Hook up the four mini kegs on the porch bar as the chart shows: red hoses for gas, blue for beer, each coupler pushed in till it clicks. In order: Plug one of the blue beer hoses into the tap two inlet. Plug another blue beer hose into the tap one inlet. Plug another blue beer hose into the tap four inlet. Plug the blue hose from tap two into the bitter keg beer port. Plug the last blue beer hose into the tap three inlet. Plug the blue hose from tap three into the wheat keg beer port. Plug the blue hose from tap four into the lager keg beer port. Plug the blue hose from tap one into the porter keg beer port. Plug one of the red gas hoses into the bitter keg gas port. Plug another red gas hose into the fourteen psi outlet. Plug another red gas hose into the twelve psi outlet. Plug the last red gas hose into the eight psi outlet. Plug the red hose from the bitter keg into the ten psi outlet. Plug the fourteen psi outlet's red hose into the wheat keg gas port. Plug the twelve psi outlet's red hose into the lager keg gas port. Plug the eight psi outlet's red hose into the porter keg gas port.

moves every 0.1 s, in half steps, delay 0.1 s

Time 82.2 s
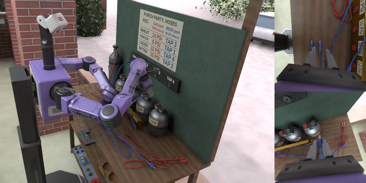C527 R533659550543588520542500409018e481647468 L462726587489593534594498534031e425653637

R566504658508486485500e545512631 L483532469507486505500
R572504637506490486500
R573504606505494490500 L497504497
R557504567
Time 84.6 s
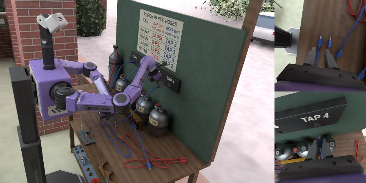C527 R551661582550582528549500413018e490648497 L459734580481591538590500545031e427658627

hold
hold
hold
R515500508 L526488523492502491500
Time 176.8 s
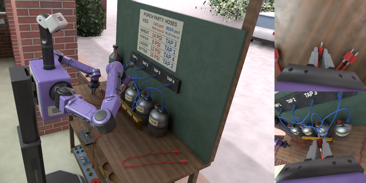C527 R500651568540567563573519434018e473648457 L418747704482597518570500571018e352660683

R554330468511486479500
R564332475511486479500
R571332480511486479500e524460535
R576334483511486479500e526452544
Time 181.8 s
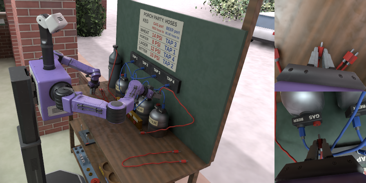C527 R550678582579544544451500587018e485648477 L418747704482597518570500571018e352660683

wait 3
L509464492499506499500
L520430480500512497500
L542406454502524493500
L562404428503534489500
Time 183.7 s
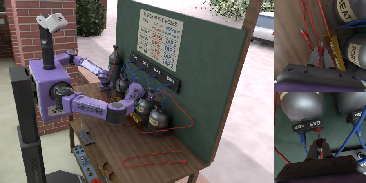C527 R551684582578545544451499587018e485650477 L465723647523594524597478492018e381655680

R501540501498500504500 L585516349496564504500
R503542500495500510500 L579520349494564503500
R504548504492500515500 L571526345494564500500
R505546506491500516500 L567532344493564498500
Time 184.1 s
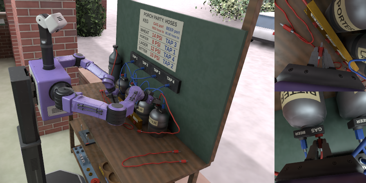C527 R551688582577546544451499587018e485651478 L478725623528595514589480460018e398657670

R505546503494500511500 L556538340495564497500
R504546502498500504500 L550546340496562496500
R503546500501500499500 L548554347496562493500
R503542500503500497500 L553560361498558491500
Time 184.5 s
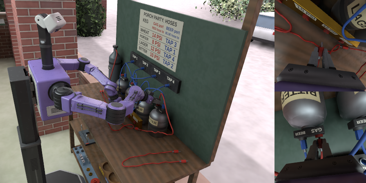C527 R551689582578545544451499587018e485651479 L486730598532595502570477433018e411661658

R501522501 L566564403498548491500
R501496501 L573562443499536493500
R501492501 L558546478499522496500
L536526495
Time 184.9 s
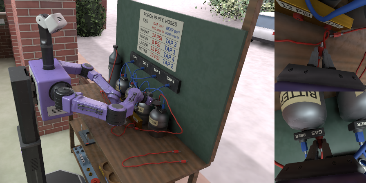C527 R551690582578543544451499587018e485652478 L496739583535594493550475417018e418668646

hold
hold
hold
hold
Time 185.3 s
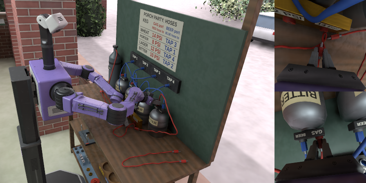C527 R551690582578545544451499587018e485651478 L498741582535593491547474416018e419670642

hold
hold
hold
L500502503
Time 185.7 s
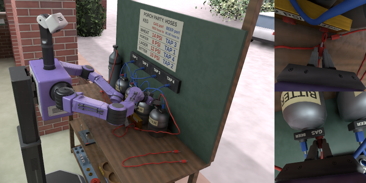C527 R551690582578545544451499587018e485651478 L499742583535593491547474416018e419670642

hold
hold
hold
hold
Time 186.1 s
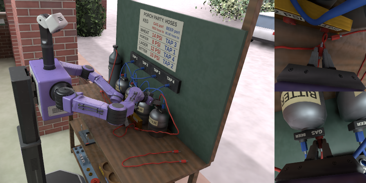C527 R551690582578545544451499587018e485651478 L499742583535593491547474416018e419670643

hold
hold
hold
hold
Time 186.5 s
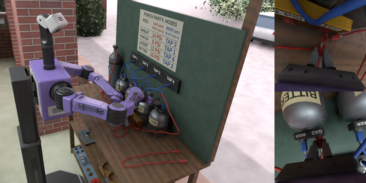C527 R551690582578545544451499587018e485651478 L499742583535593491548474416018e419670643

hold
R500500500 L500480506
R501506501500500500513e499514499 L502462511500498500500
Re500510500 L512458519
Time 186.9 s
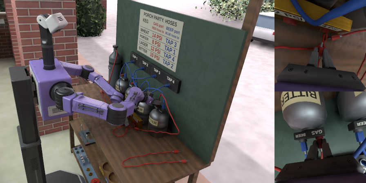C527 R551690582578545544451499587023e485651478 L499741583535593491548474416018e419670643

R495504497500500500500 L523470523
R470486481 L529490520
R438472464 L530504513
R408464448 L522518504
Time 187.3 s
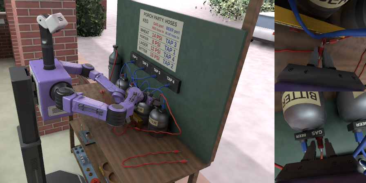C527 R549690581578545544451499587031e485652477 L502737587535593492548474416018e419667644

R390464437 L511526498
R376466431 L506526495
R377468428501502501500 L503524495
R416484436512510505500 L503516497
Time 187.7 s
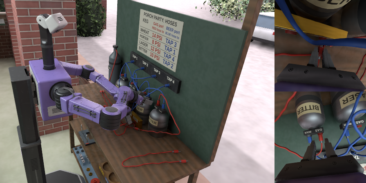C527 R535685572578544545451499587031e479650466 L504740586535593492548474416018e420669641

R466502444526520509500
R516522446540530512500
R547536439552538516500
R565548431559544517500
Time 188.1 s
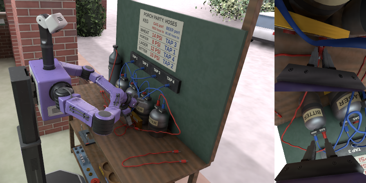C527 R527684562580542542461484591031e472650457 L504742586535593492548474416018e420670640

R572554422564546518500
R576558416567548518500
R577560415568550519500
R574560418570552521500
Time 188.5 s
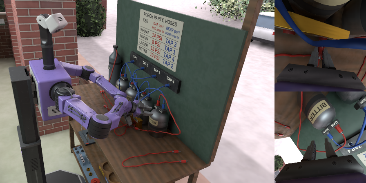C527 R538692550586537535486451586031e469652453 L504742586535593492548474416018e420670640

R569556425570552521500
R563550430571552520500
R557546435571552520500e503516506
R552544441572552521500
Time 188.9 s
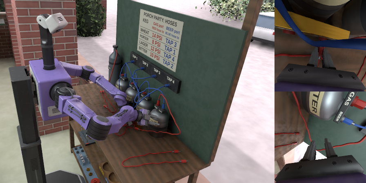C527 R549701538590536524514422561031e468654452 L504742586535593492548474416018e420670640

R546540446572552521500
R541538450572554521500
R537534454571554520500
R534532457571554520500
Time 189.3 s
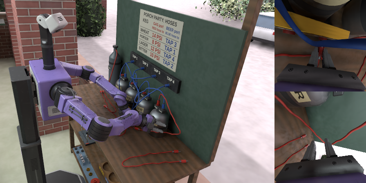C527 R556708530591539512536409521031e469656453 L504742586535593492548474416018e420670640

R530530462571552520500
R529530463571552520500
R527528465571554520500
R526528466571554520500
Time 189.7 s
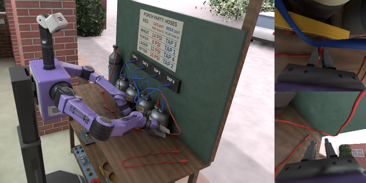C527 R561712524589546503545415474031e471657455 L504742586535593492548474416018e420670640

R526528466572554521500
R527530465572552521500
R530530465572552521500
R533534462571552520500
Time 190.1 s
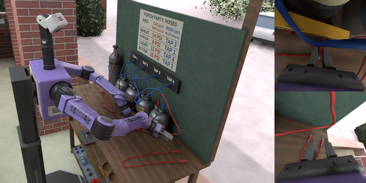C527 R565716519584554498541434437031e472658457 L504742586535593492548474416018e420670640

R539536460571552520500
R548542452568550519500e507516510
R556548445565548519500e505522512
R554560446557542516500e512524519
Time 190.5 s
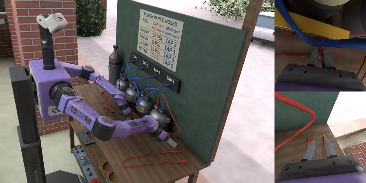C527 R571722513577564499525468408031e473659458 L504742586535593492548474416018e420670640

R548564455549534513500e510528520
R533550468532524509500e512518519
Re508510512
hold
